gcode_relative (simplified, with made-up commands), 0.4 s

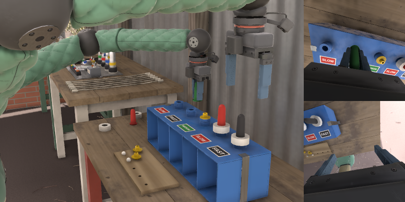R 721 -439 399, 0 0 -100, 0 -100 0, 110. L 880 71 222, 0 0 -100, 0 -100 0, 22. Base. Camera 236 -1101 611, 35 89 -29, 93 -37 -2

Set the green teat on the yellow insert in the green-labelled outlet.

T2 G91 G1 X-21.2 Y-80.7 Z5.2 A0.0 B0.0 C0.0 S20.4
